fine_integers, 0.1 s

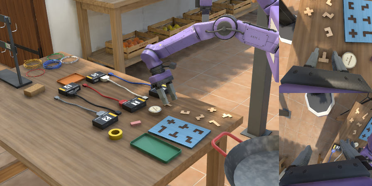R 424 18 307, 0 0 -100, 0 100 0, 94. L 568 223 34, -40 31 -86, 62 79 0, 44. Camera 407 1667 809, 18 -87 -45, -98 -17 -6
42434,1847,30745,-12,-31412,-1,9400,56773,22325,3417,-8590,-24904,-2282,4400

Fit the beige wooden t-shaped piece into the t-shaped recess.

42345,1854,30790,-11,-31415,-1,9400,57002,22125,2103,-8612,-24950,-2292,4400
